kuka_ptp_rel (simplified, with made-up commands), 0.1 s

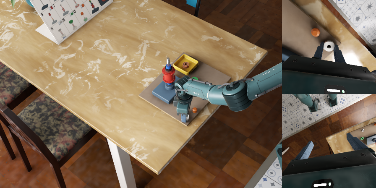R joints 95 7 -77 113 100 -100 108, 286 40 364, 0 0 -100, 0 100 0, 110. L joints 45 68 -76 69 84 -59 38, 405 528 24, 0 0 -100, -61 79 0, 32. Torso joints 466. Camera -449 1240 1573, 54 -32 -78, -60 -79 -9

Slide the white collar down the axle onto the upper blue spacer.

L: PTP_REL {A1 0.53, A2 1.03, A3 0.35, A4 1.50, A5 -0.12, A6 -1.00, A7 0.52}
L: GRIP(0.2)
